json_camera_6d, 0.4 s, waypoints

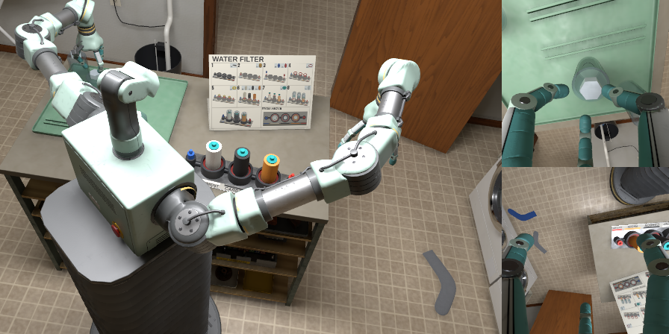R 330 -68 1236, -9 62 78, -67 -61 41, 142, tips 0 -82 147, 71 41 147, -71 41 147. L -598 -392 1698, -9 63 77, -98 9 -19, 51, tips 0 34 147, 29 -17 147, -29 -17 147. Base. Camera 1321, 9 -62 -78
{"right": {"position": [0.330, -0.068, 1.236], "rotation": [-0.733, 0.486, -0.477, -0.674, -0.613, 0.412], "gripper": 0.142, "thumb": [0.000, -0.082, 0.147], "index": [0.071, 0.041, 0.147], "middle": [-0.071, 0.041, 0.147]}, "left": {"position": [-0.598, -0.392, 1.698], "rotation": [0.192, 0.773, -0.605, -0.977, 0.093, -0.190], "gripper": 0.051, "thumb": [0.000, 0.034, 0.147], "index": [0.029, -0.017, 0.147], "middle": [-0.029, -0.017, 0.147]}, "base": [0.000, 0.000, 0.000]}

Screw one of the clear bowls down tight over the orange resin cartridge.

{"right": {"position": [0.330, -0.067, 1.236], "rotation": [-0.733, 0.486, -0.477, -0.674, -0.613, 0.412], "gripper": 0.142, "thumb": [0.000, -0.082, 0.147], "index": [0.071, 0.041, 0.147], "middle": [-0.071, 0.041, 0.147]}, "left": {"position": [-0.609, -0.390, 1.712], "rotation": [0.250, 0.769, -0.588, -0.963, 0.137, -0.231], "gripper": 0.052, "thumb": [0.000, 0.034, 0.146], "index": [0.029, -0.017, 0.146], "middle": [-0.030, -0.017, 0.147]}, "base": [0.000, 0.000, 0.000]}
